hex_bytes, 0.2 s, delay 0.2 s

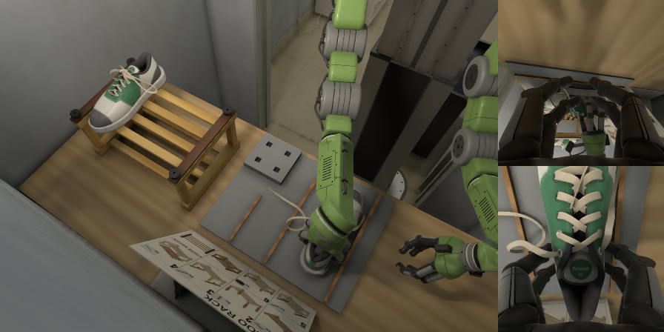R 162 959 291, 7 99 10, 83 0 -56, 70, tips 19 -46 147, 18 40 147, -18 41 146, -18 -44 146. L 365 917 241, -52 82 22, -39 0 -92, 23, tips 18 19 146, 18 -19 146, -18 -8 147, -18 31 147. Base. Camera 1024, -4 87 49, 100 4 0

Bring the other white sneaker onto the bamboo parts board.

7FC8018028008008008F7800800800800800800800800800800800800800800800800800800D1F800800800800800800800800800800800800800800800
